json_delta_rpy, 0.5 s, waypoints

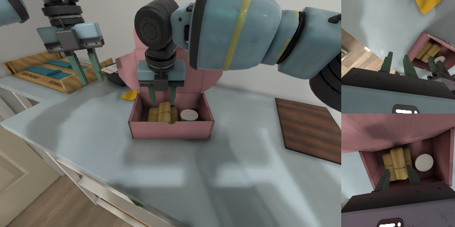R 586 23 91, 22 1 -98, 2 -100 -1, 45. L 579 208 166, -7 -8 -99, 24 -97 6, 30. Base. Head 0 40. Camera 231 0 333, 77 0 -64, 0 -100 0

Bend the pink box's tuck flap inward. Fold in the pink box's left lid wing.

{"right": {"position": {"x": -1.4, "y": -54.1, "z": 88.6}, "rotation": {"roll": 7.4, "pitch": -10.2, "yaw": 22.3}, "grip": 0.35}, "left": {"position": {"x": 37.1, "y": -8.3, "z": 10.5}, "rotation": {"roll": -6.7, "pitch": 13.1, "yaw": 32.6}}, "base": {"forward": -0.1, "left": 0.1, "turn_left": 0.0}}
